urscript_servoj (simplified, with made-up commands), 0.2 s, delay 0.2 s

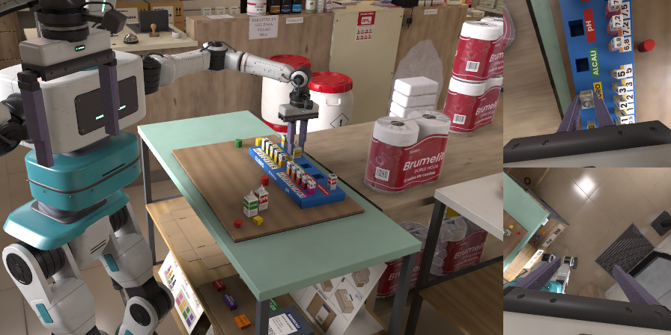R joints -19 142 43 74 -44 110 -158, 410 -332 458, 0 0 -100, 0 -100 0, 128. L joints 79 86 -87 77 -89 83 -47, 380 615 63, 0 -1 -100, -62 -79 0, 29. Torso joints 339. Base. Camera 986 -836 788, -42 79 -45, 87 49 3
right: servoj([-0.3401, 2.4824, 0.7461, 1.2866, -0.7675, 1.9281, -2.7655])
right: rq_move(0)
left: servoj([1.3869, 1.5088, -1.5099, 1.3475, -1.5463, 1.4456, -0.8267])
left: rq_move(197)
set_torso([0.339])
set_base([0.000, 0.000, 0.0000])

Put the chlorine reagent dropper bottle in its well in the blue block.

left: servoj([1.3859, 1.5095, -1.5108, 1.3499, -1.5470, 1.4437, -0.8252])
left: rq_move(171)
set_base([0.000, 0.000, -0.0001])
